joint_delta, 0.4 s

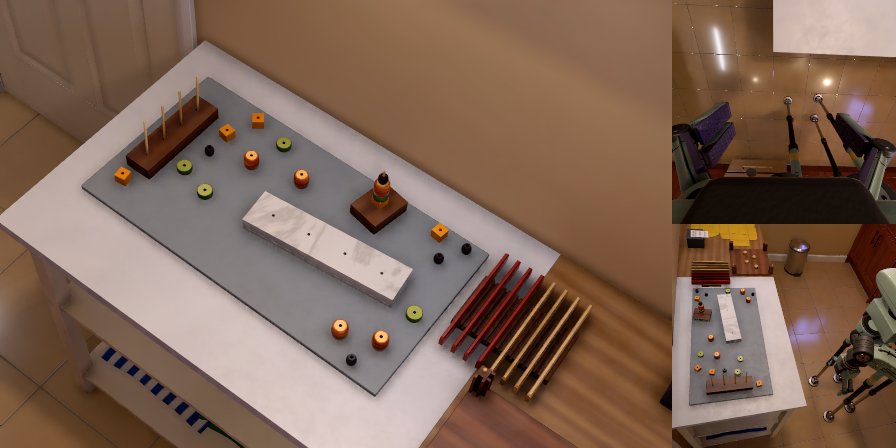R joints -105 107 54 122 -126 -109 -29, 473 197 228, 0 0 -100, 0 -100 0, 120. Torso joints 592. Base. Camera -51 -872 1649, 49 28 -82, 57 -82 6

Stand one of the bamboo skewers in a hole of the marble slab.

R501501500500500500500500 B570445494
